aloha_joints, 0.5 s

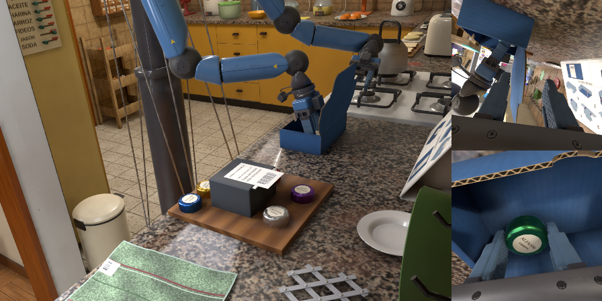R joints -31 8 85 -10 -78 33, 498 -11 36, 30 -1 -95, 2 100 0, 53. L joints 25 27 51 62 -104 -103, 544 225 127, 6 -92 -39, 99 12 -12, 44. Torso joints 841. Base. Camera 921 -1085 542, -52 74 -43, 83 55 -8
[0.444, 0.464, 0.896, 1.087, -1.821, -1.795, 0.47, -0.533, 0.141, 1.475, -0.167, -1.354, 0.570, 0.56, 0.841, 0.000, 0.000, 0.000]

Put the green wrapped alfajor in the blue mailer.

[0.444, 0.464, 0.895, 1.087, -1.821, -1.796, 0.47, -0.532, 0.142, 1.439, -0.168, -1.319, 0.575, 0.72, 0.841, 0.000, 0.000, 0.000]
